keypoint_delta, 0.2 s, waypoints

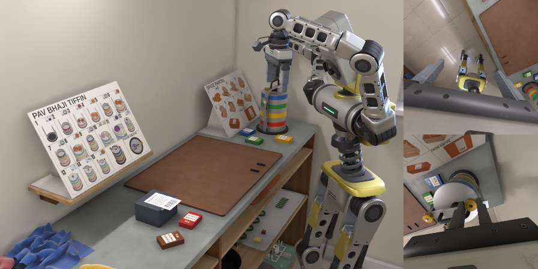R 397 648 2365, -1 100 0, 64 1 76, 25. L 248 421 1455, 0 100 0, -26 0 97, 110. Base. Camera 928, 0 38 92, 100 0 0

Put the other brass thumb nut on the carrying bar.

R525500513516500520484500483 L500500500 B500500500
